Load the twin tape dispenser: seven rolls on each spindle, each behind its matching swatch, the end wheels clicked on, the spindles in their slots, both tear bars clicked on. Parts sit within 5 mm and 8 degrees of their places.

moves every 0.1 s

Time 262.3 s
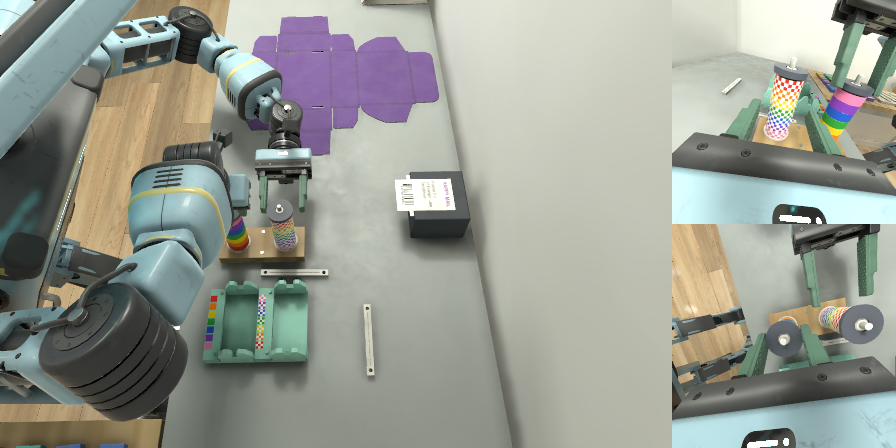C559 R449689370500596527600500501045e450610283 L472698377501505400400500499064e416678483

R500496498
R499492498
R499492498
hold
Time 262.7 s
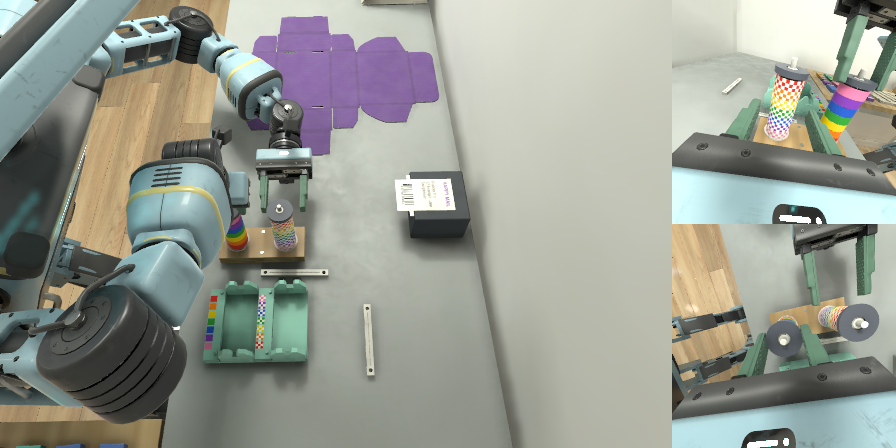C559 R449687370500596527600500502045e449609282 L472698377501505400400500499064e416678483

hold
R500499499
hold
R500502499
R500505499 L500500498
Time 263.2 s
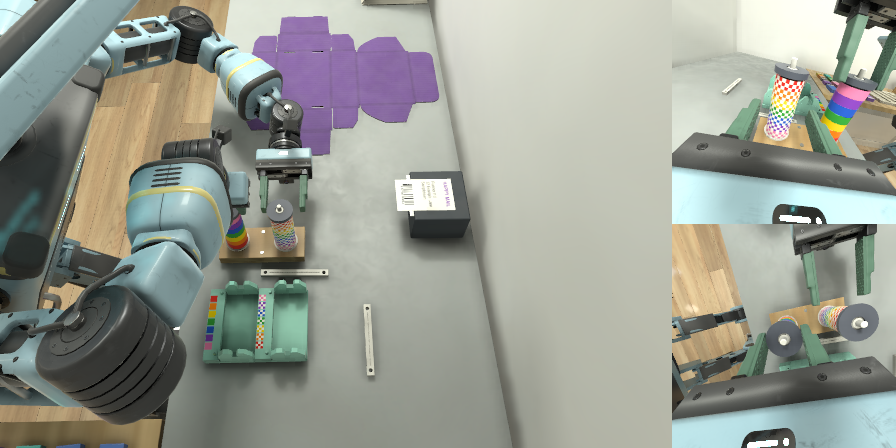C559 R449687370500596527600500502045e449609282 L472698377501505400400500499064e416678483

R500507499 L500501490
R500506499499500500519 L500502481
R500504499 L499502477
L500502478
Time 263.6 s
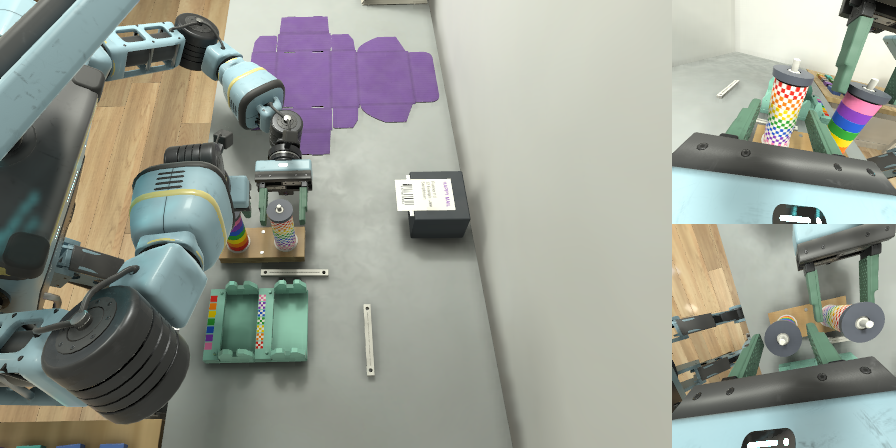C559 R449689370500596526600500501064e450610282 L472698369501505400400500499064e419680480

L500502487
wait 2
L500500500500500500466
L500500500
hold
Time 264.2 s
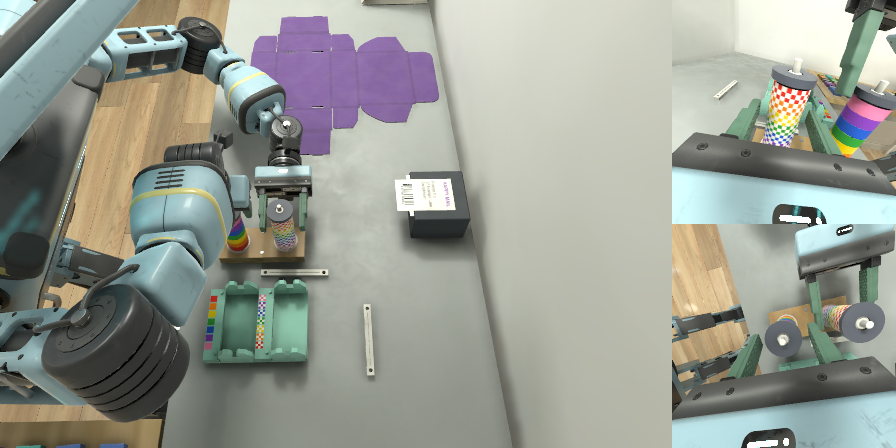C559 R449689370500597526600500502064e450610283 L473699367501505400400500499064e420681478

hold
hold
hold
hold
hold
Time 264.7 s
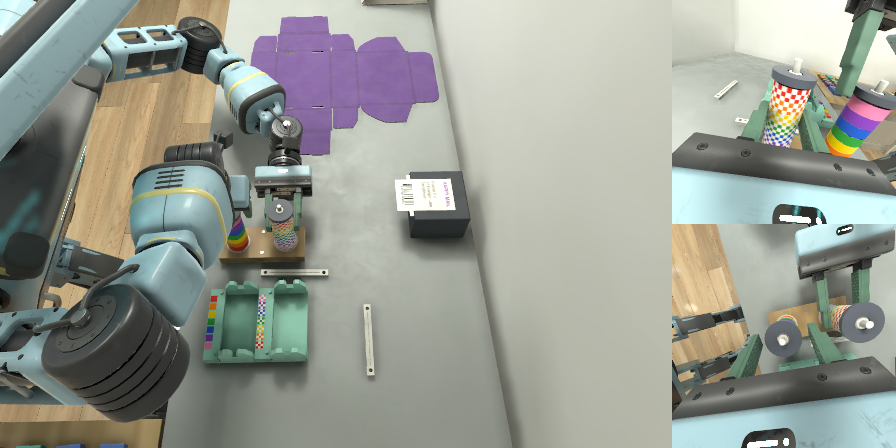C559 R449689370500597526600500502064e450610283 L473699367501505400400500499041e420681478

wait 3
R500499500
R500496500
R500486497
R501480493
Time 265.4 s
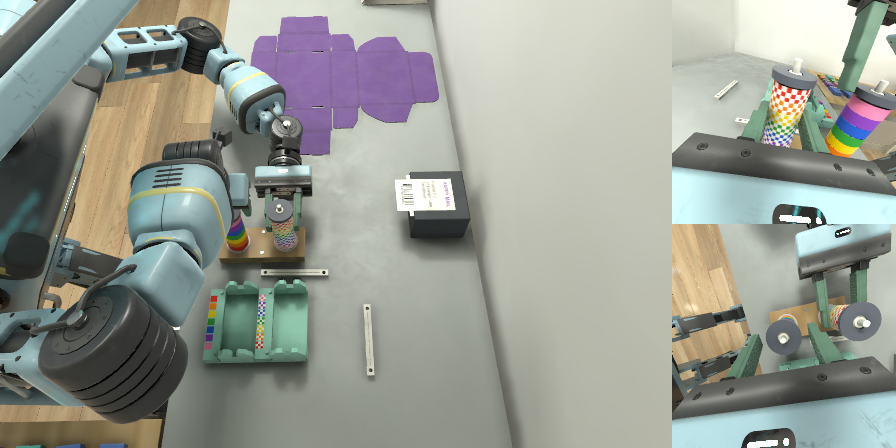C559 R449686369500597526600500502064e449609282 L473699367501505400400500499041e420681478

R500485495 Le497505499
R500495498 Le493512497
Le491516496
Le491517495
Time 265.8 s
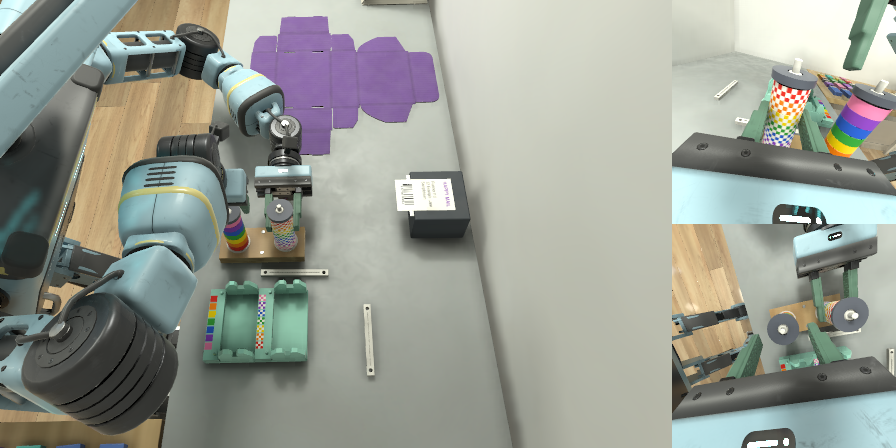C559 R449683368500597526600500502064e448608280 L473699367501505400400500499041e418686477

L500500499e491518494
Le491518493
Le490519492
R510493491501500500500 L499495500e492514493
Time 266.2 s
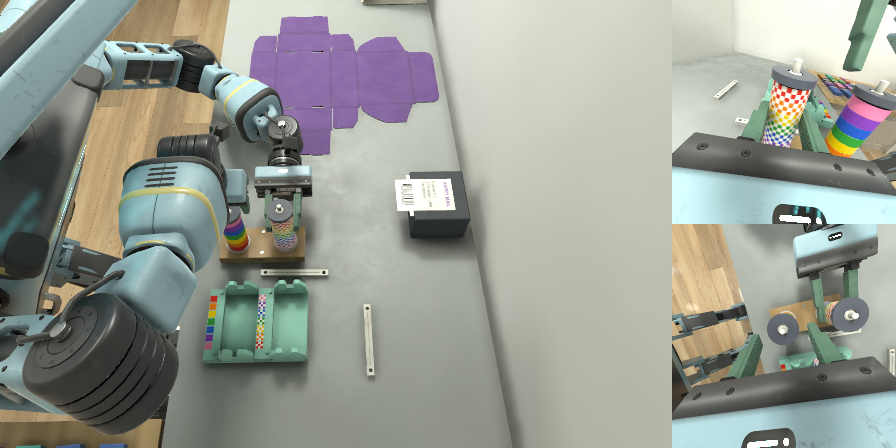C559 R449683368500597526600500502064e448608280 L473698367501505400400500499041e414694474

R524484478503500500500 L500487499e498504498
R533486469506500500500 L501483497502500500500e505494502
R537497466507500500500 L501483495503500500500e508488504
R538507467506500499500 L500484492507500500500e515480505
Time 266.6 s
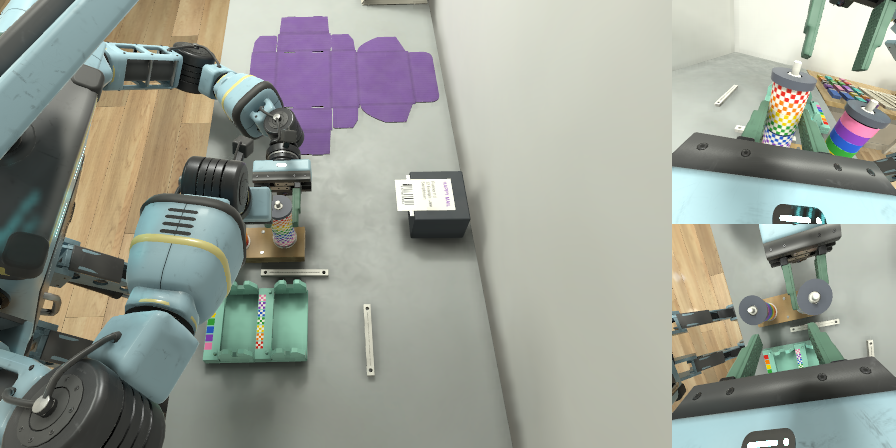C559 R462678356499594533600500502064e446613264 L473692366501508400400500498041e415692474

R538512467506500499500 L501484489513500500500
R538513467506500500500e495525473 L502481486517500499500
R539513466506500500500e494521477 L502478482518500499500
R539514467506500499500 L502480479517499500500
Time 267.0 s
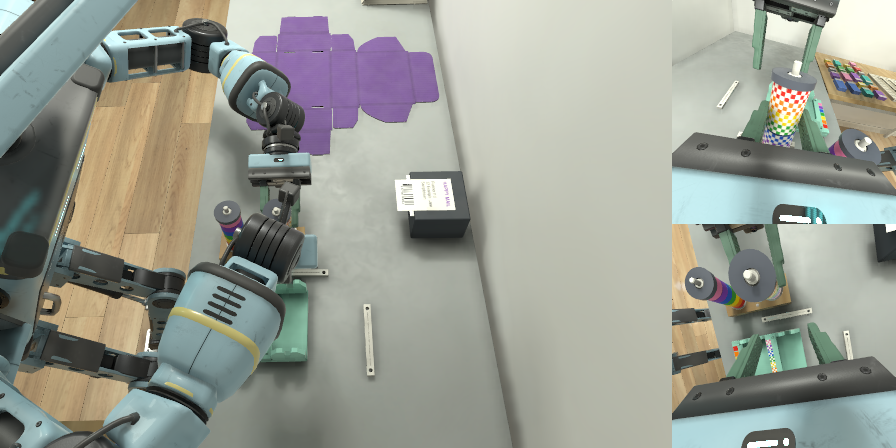C559 R480684342499591542600500502064e444623252 L473684359501530405400501499041e428676474

R538514467506501499500 L502484476517499501500
R538513467506501500500 L501489476518500501500
R538513467506500500500 L501495479518500500500
R537513467506500499500 L502499480518500500500
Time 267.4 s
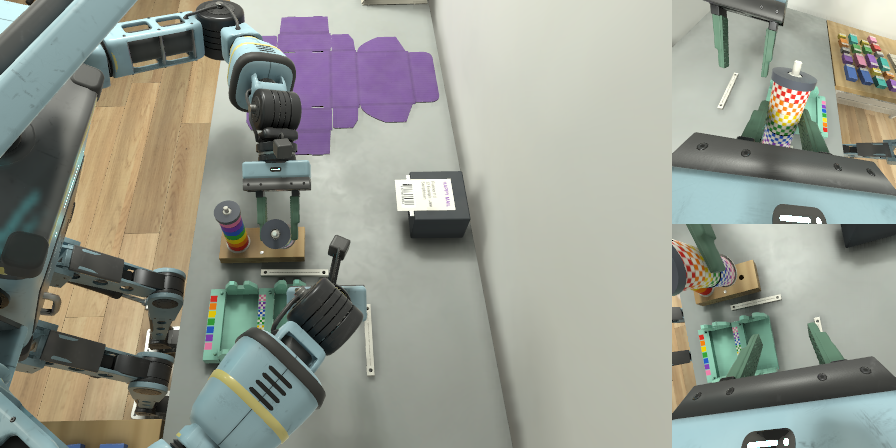C559 R497690328499587550600500501064e443634246 L474680349501555416400500499041e441661465

R536512468506500499500 L502501479517500500500
R531511473505500499500 L501502476518500500500
R523509481504500500500 L502502474518500500500
R513504489 L502502473517500500500
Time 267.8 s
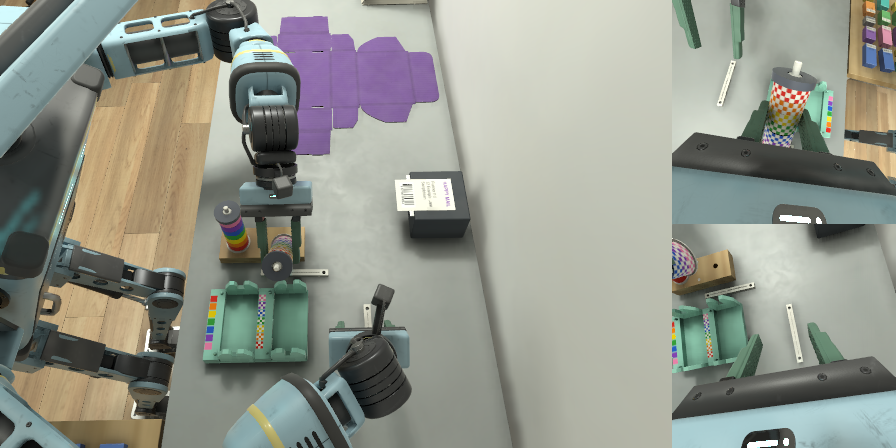C559 R510694317499582557600500502064e444642247 L475681339500576435400500499041e451650448

L501502473517499500500
L501502477518500499500
L501503483518500499500
L501508486517500500500
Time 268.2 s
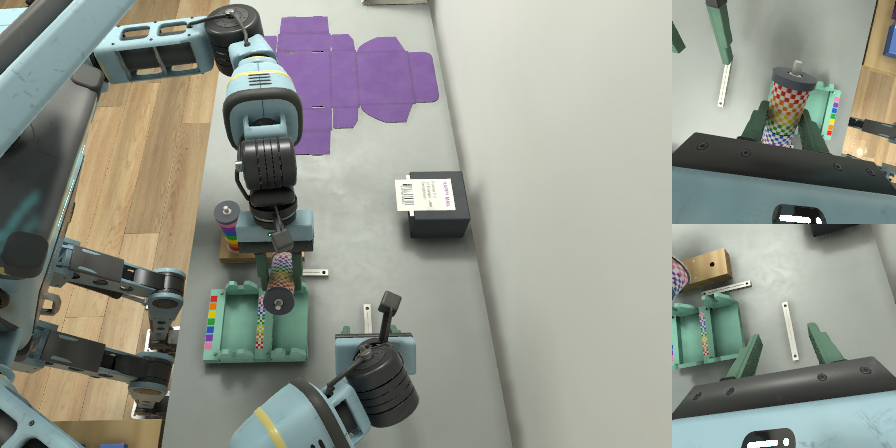C559 R511695316499582557600500502064e445642248 L476682329501591457400500498041e456640427

L501515486517500500500
L501523491518500500500
L500529498517500500500
L500527503514500500500
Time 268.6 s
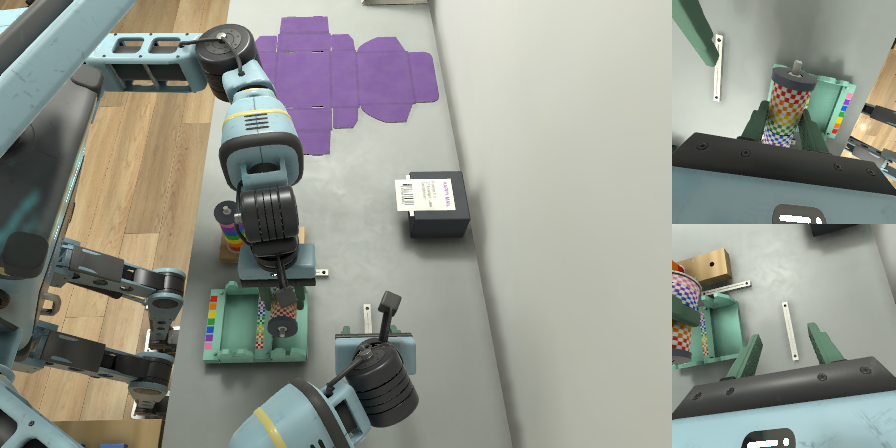C559 R511695316499582557600500502064e445642247 L476692325500599483400499498041e456638409

L500519503510500499500
L500510502506500499500
R500500500
hold
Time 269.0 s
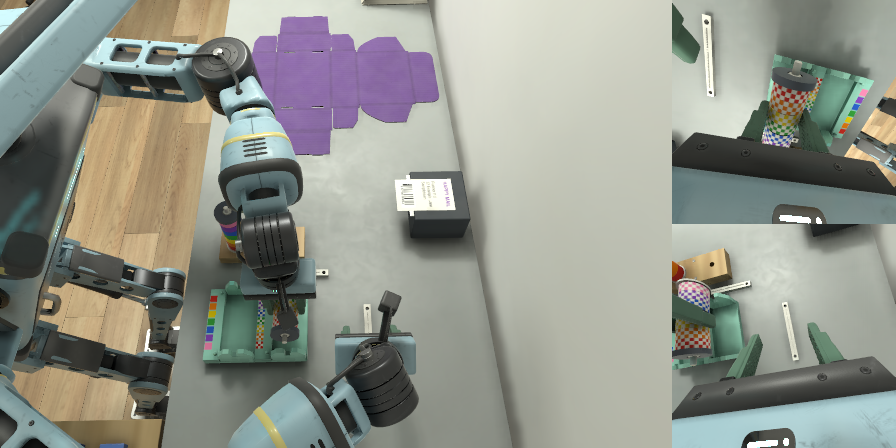C559 R511694316499582557600500502064e445642248 L476698326500600493400500498041e455639404

hold
L500502498
L499505497501501500500
L499507497e499501494
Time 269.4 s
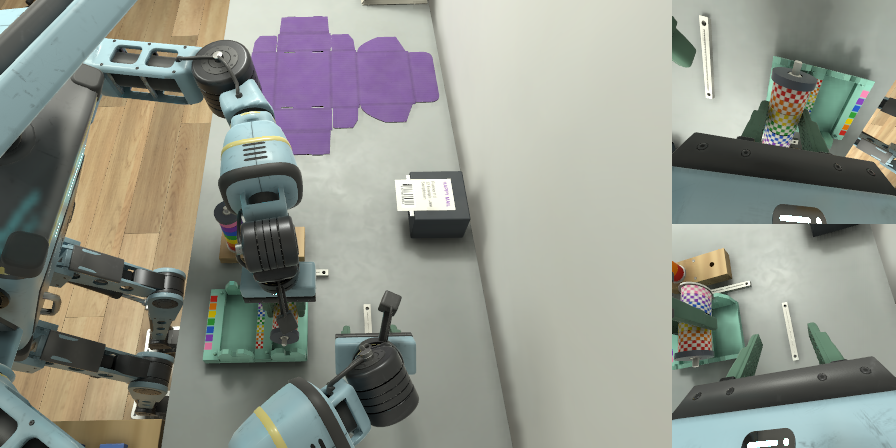C559 R511695316499582557600500502064e445642248 L476699325500600494400500499041e455639403

L500508499e500500496
Re501496501 L500507502501500500500
L500505504502500500500
L500504503503500500500
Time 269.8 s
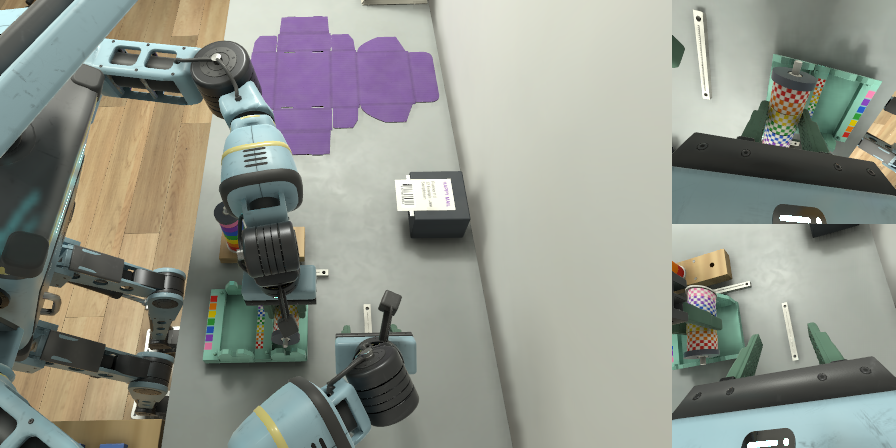C559 R511694316499582557600500502064e445641248 L476702326500600496400500499041e455639403

L500506501504500500500
L500507500505500500500
L500509499505500500500
L500512499505500500500
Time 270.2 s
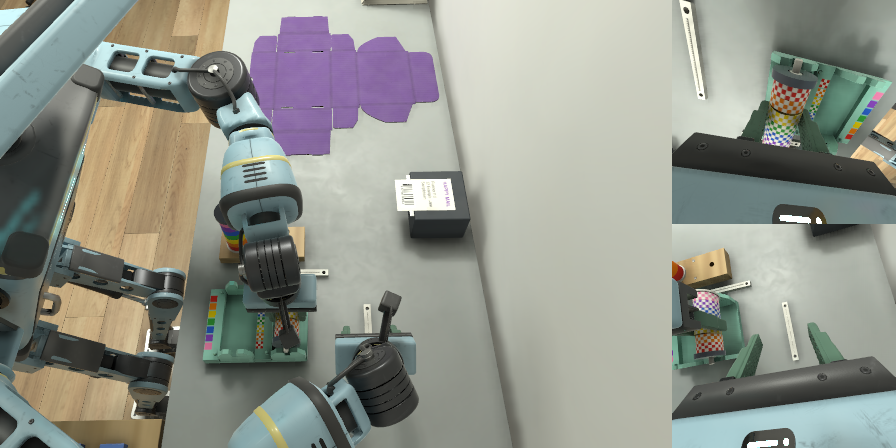C559 R511695316499582557600500502064e445641248 L476705326500600502400500499041e454640398

L500514499504500500500
L499513499
L500511500
L500506500
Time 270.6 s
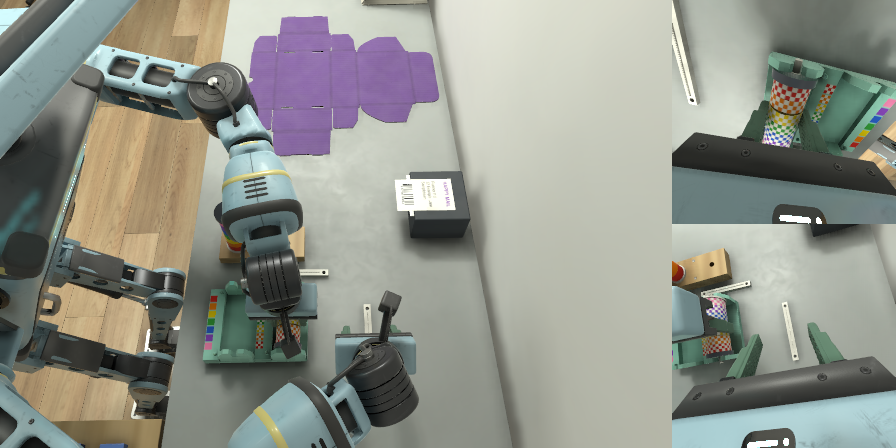C559 R511695316499582557600500502064e445641248 L476711325500600506400500499041e453643395

hold
hold
R500503501497500500464 L500500500500500500514
R500507502495500500500
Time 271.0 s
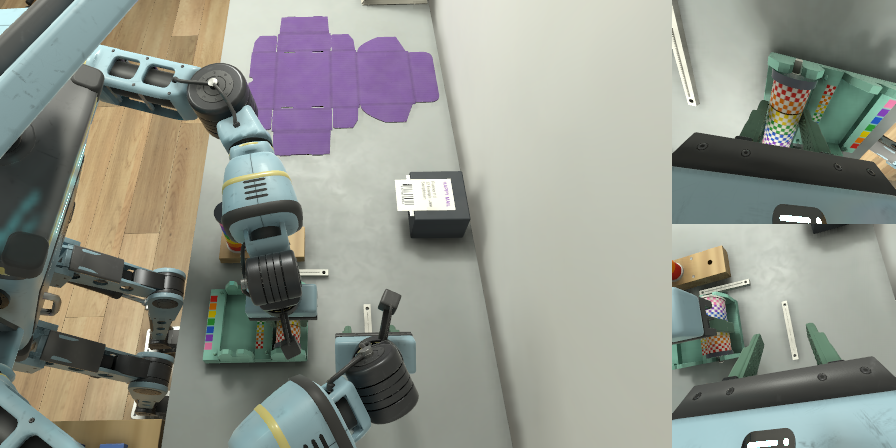C559 R511695316499583556600500502060e445641248 L476711325500600506400500499043e453644395

R501509504492500500500
R501511504490500500500
R500512504489500500500 L500498500
R500514504488500500500 L500495500
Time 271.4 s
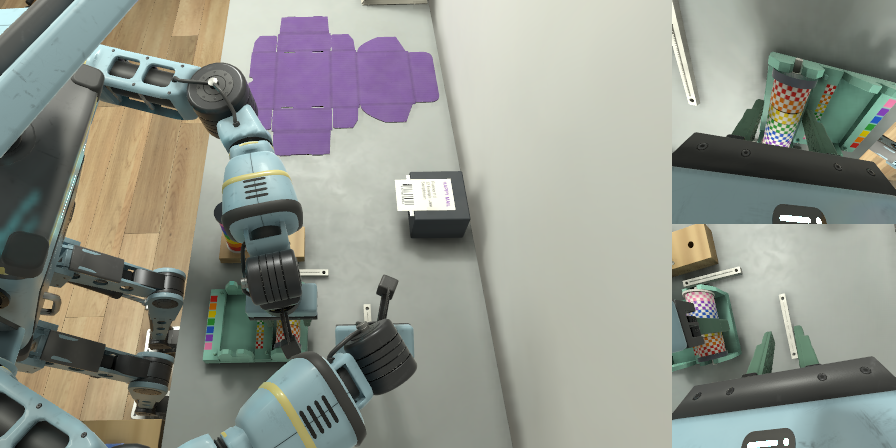C559 R512700318499591542600500502028e447639253 L476711325500600506400500499055e453643395

R501514504488500500500 L500486500
R501514504488500500500 L500477502
R500514504487500500500 L500476508496500500500
R500513505488500500500 L500482515491500501500
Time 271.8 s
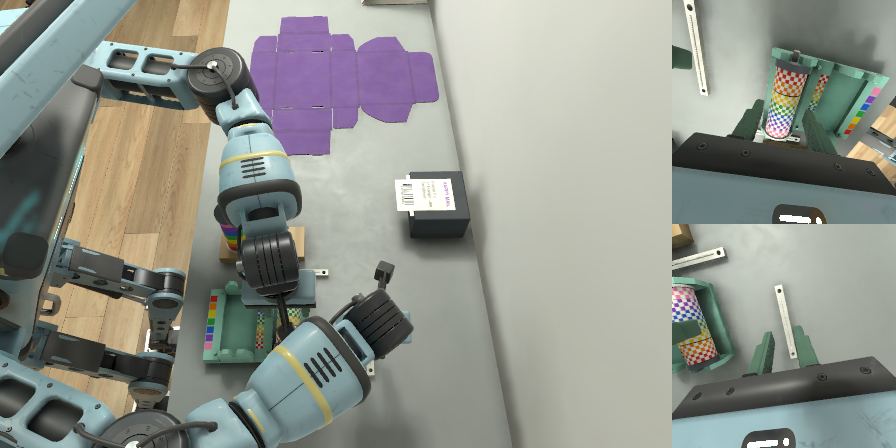C559 R512707319500597524600500502028e451637260 L476702328500600502400500499055e454639399

R501512505489500500500 L500491523487501502500
R501510503490500500500 L500499526483502502507
R500508502492500500500 L500502528481502502500
R500506502494500500500 L499501529481501502500
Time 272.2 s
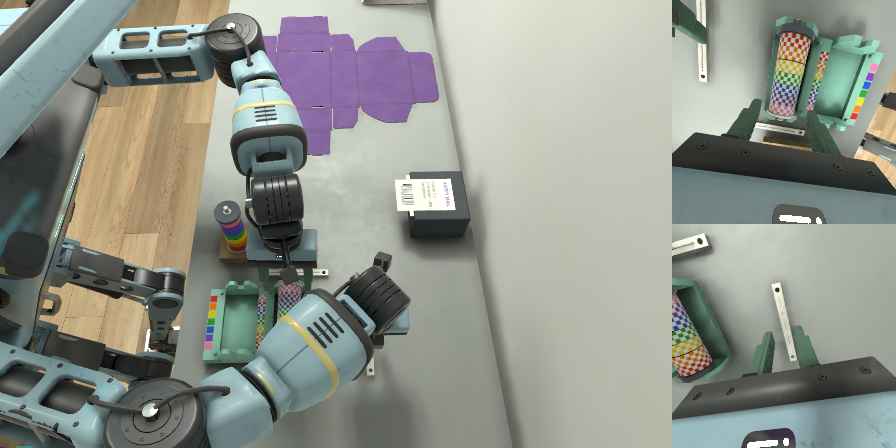C559 R512711320500599510600500502028e454636267 L476701339498597476400498502062e457642424

R500503502 L499502530482501502500
R500501500499500500500 L500502530482502502500
L500501530481502502500
L499500530481502502500
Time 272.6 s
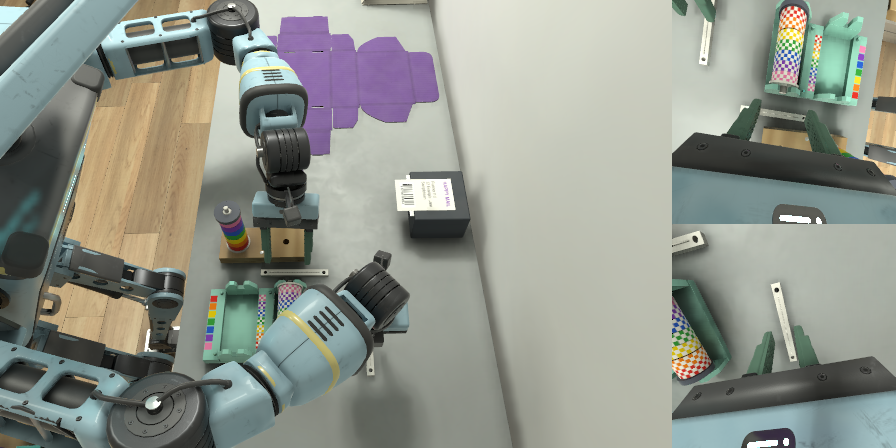C559 R512711321500600509600500502028e454636269 L475701353495586450400497505062e451651450

L499500531482502502500
L499500530482502502500
L500500528481502502500
L499499526481501502500
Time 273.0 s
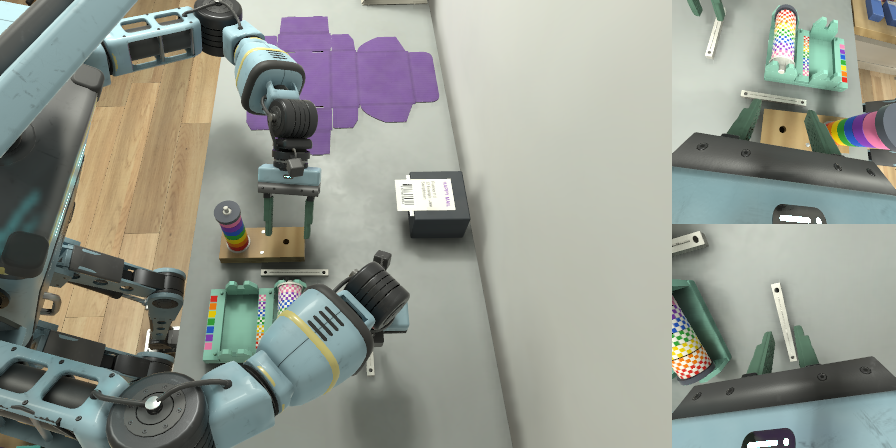C559 R512711321500600509600500502028e454636269 L475701366492568427400497509062e438662469

L498499521481501502500
L496498517481502502500
L490498517482502502500
L483498518482502502500
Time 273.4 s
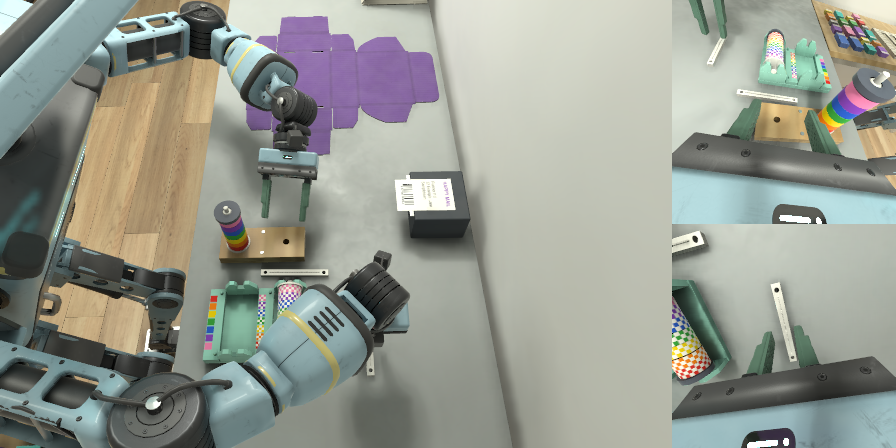C559 R512711321500600509600500502028e454636269 L471700374489545412401497511062e426671478

L472498515481502502500
L464497509481502502500
L462497504481502502500e469515513
R500500500 L466497501482502501500
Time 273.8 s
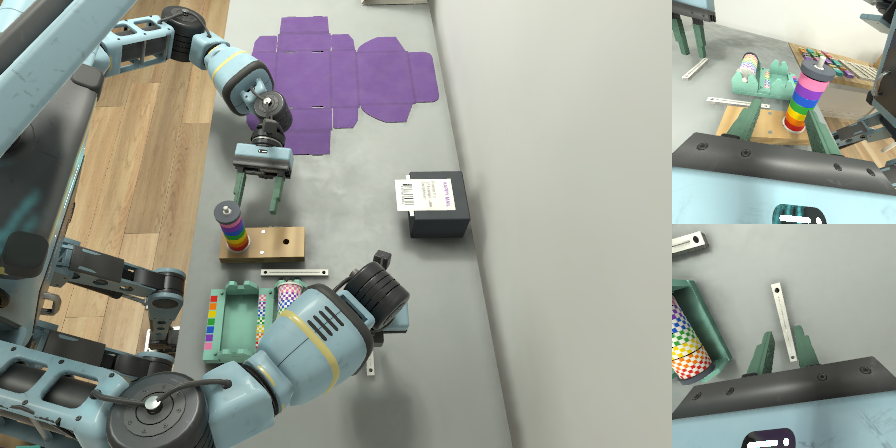C559 R512711321500600509600500502028e454636269 L456698377486518403401499514062e411679485

L473497500486502501500
L481498499490501501500
L490499499494501501500
hold
